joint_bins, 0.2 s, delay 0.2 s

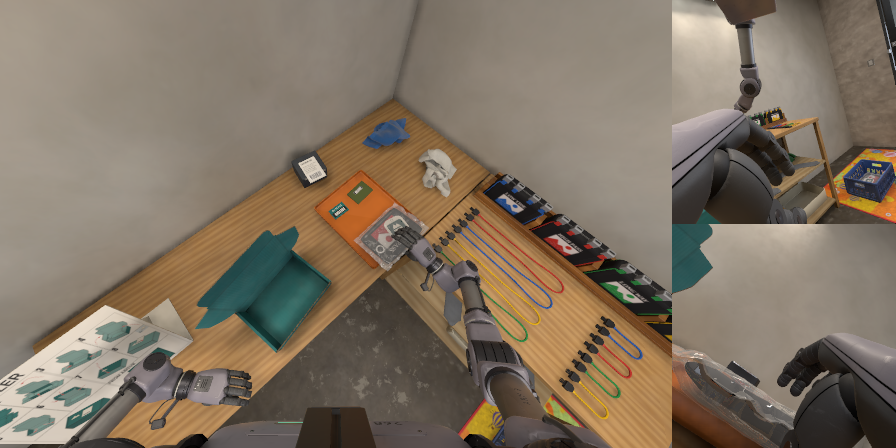R joints 6 22 50 134 -66 -125, 466 -242 848, 59 57 -57, 41 40 82, 65, tips 15 7 124, 24 87 125, 5 87 125, -14 87 122, -36 87 110. L joints -55 51 106 120 -74 -108, -18 273 909, -34 -56 -76, -17 83 -53, 30, tips 15 -24 124, 23 -70 125, 5 -69 125, -13 -69 122, -33 -71 109. Torso joints 598. Base. Head 0 69. Camera 216 0 1686, 36 0 -93, 0 -100 0

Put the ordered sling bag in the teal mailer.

128 128 128 128 128 128 149 128 130 128 127 123 128 128 124 128 129 123 128 129 124 128 128 128 128 128 128 128 81 128 128 128 128 128 128 128 128 128 128 128 128 128 128 128 128 128 128 128 128 128
